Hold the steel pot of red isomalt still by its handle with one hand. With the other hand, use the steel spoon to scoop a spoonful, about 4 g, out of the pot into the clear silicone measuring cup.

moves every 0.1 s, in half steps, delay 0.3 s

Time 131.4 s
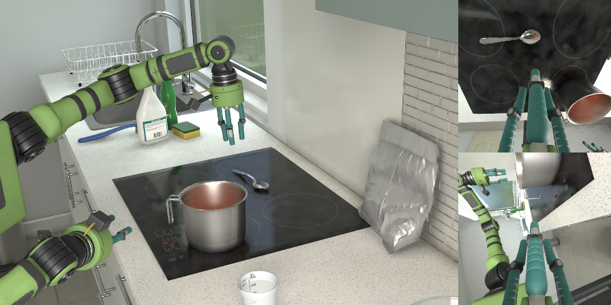C522 R431644516525528593542583464036e372633409 L492635614507600496578492438036e421598625

L484506367504524507500
L487524396503518507500
L492538437501512504500
L495540468e506500493
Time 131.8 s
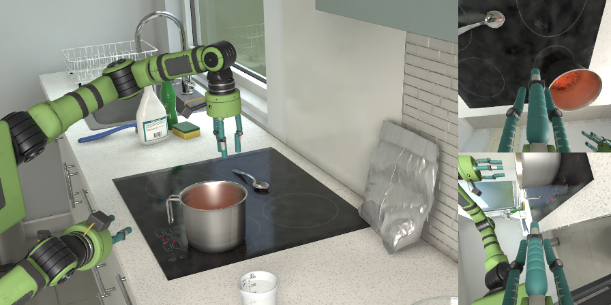C522 R431644516525528593542583464036e372633409 L488633588502600499567498426039e426593620

L498530489e500502500
hold
hold
hold
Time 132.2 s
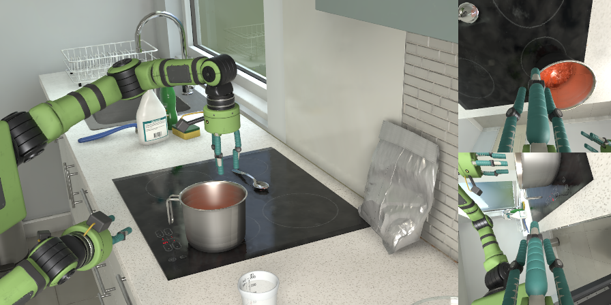C522 R432644516525528593542583464036e372633409 L487639577500600501562501421039e430592615

hold
L500514500
L500526500500502500500
L500542500
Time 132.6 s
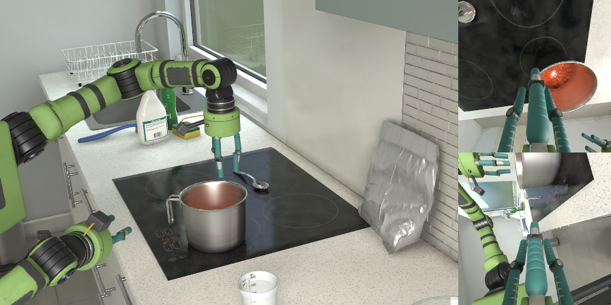C522 R431644516525528593542583464036e372633409 L487640577500600500562500421039e429592615

L500550500
L500550498500502500500
L500542498
L500526500
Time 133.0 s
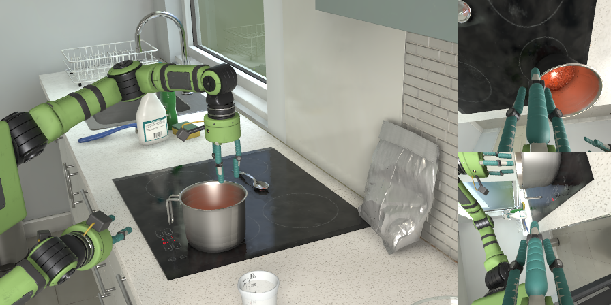C522 R431644516525528593542583464036e372633409 L487644577500600500561500421039e429594616

L500512500
hold
hold
L500500500500500500462
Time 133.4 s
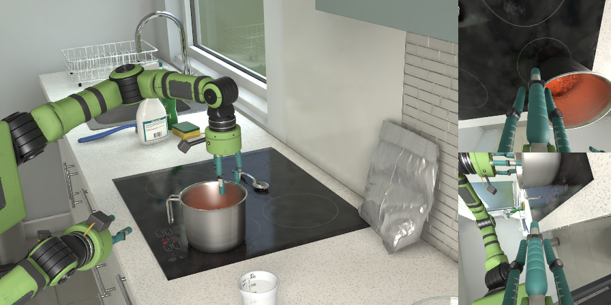C522 R431644516525528593542583464036e372633409 L487651577500600500560500420039e430596616

hold
hold
hold
hold
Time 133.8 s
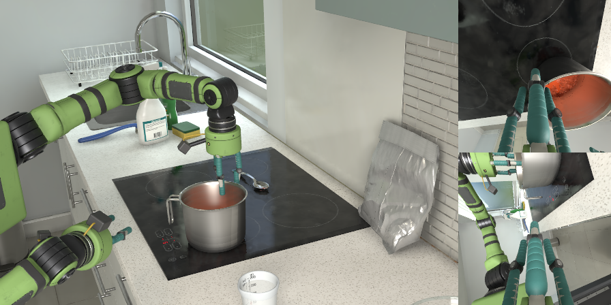C522 R431644516525528593542583464036e372633409 L487651577500600500560500420030e430596616

hold
L502500500502502499500
L507500497502508499500
L512500494502516499500
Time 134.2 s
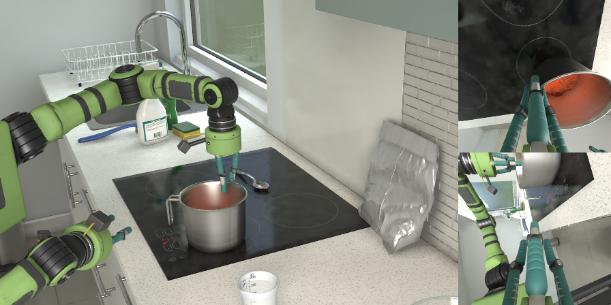C522 R431644516525528593542583464036e372633409 L487651577500600499560500420013e429597617

L519500490502528499500
L522500487502536499500
L524502485504540499500
L522502485505538497500
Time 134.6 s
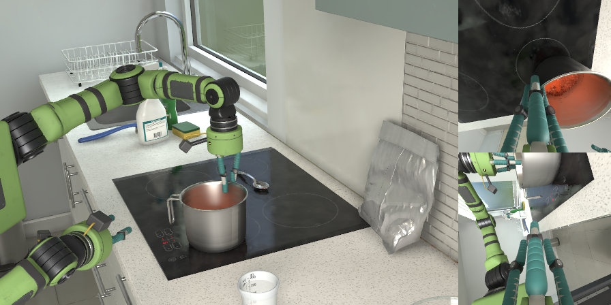C522 R431644516525528593542583464036e372633409 L488651576500600499556499417012e430596616

L520502484505538497500e516490477
L521502482503540497500e516490477
L521502482503540497500
L519502480503540497500
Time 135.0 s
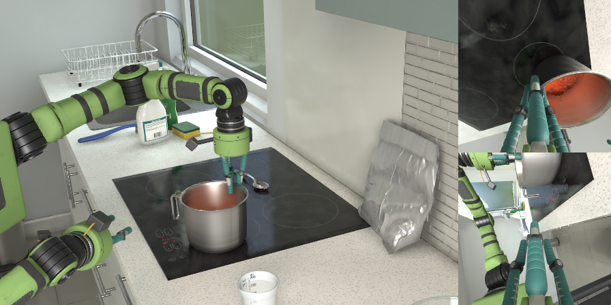C522 R431644516525528593542583464036e372633409 L492651573499600499537499407012e433596612

L517502479503538497500
L517500481503536497500
L515500479503538497500
L516500477503540495500
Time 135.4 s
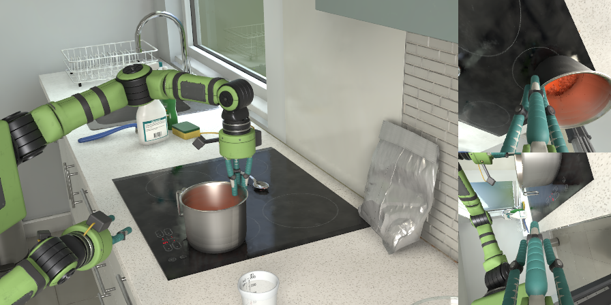C522 R431644516525528593542583464036e372633409 L495651570498600499514499401012e436595608

L514500475503540495500
L512502476501538496500
L511502478501536496500
L510502476501538496500
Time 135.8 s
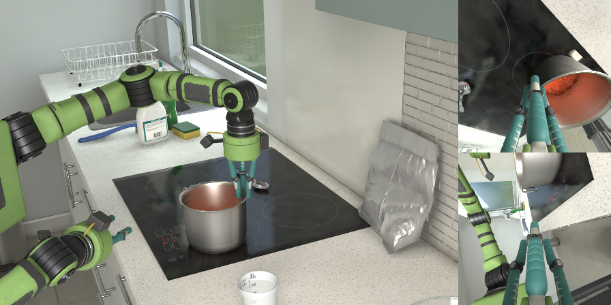C522 R431644516525528593542583464036e372633409 L497651566498600499492499400012e438595604

L510500476501538494500e506494485
L506502473501540494500e506492485
L506502475501538496500
R500500500 L504502472501538496500
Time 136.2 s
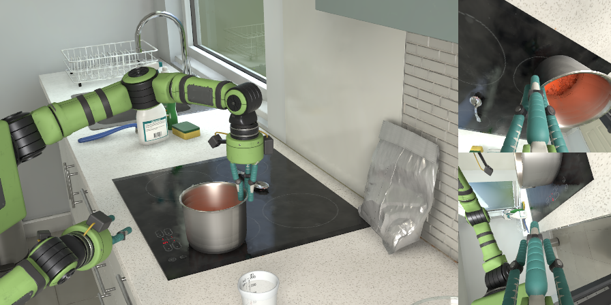C522 R431644516525528593542583464036e372633409 L499651562498600500471499404012e440595600

L504502472499540496500
L502500472499542496500
L502500476499536494500
L500500482499528496500
